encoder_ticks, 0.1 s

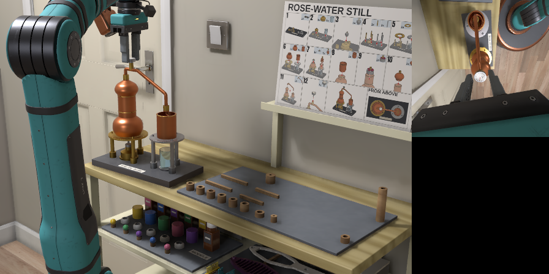R joints -42 -13 95 0 98 -70, 390 303 323, 0 1 -100, -92 -39 0, 35. Camera -443 -1133 598, 58 76 -29, 80 -61 0
1565,1898,3134,2052,3158,1249,35

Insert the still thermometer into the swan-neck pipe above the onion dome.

1564,1900,3124,2052,3166,1249,35
